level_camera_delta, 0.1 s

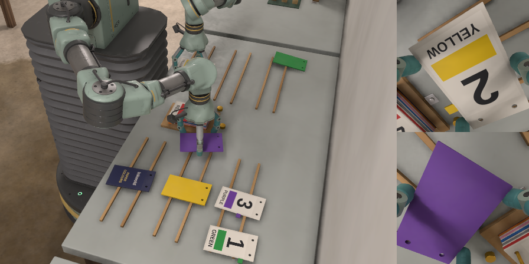R 21 907 931, 1 100 1, -3 -1 100, 95, tips 0 -62 146, 46 27 147, -44 27 147. L 2 877 1244, 0 100 1, 30 -1 96, 99, tips 0 61 146, 48 -28 146, -48 -28 147. Base. Camera 968, 1 69 72, 100 -2 0

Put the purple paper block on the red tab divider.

R491466551500515500497t500503500i500499500m500498500 L500500500500500500498t500498500i500501500m500501500 B500500500
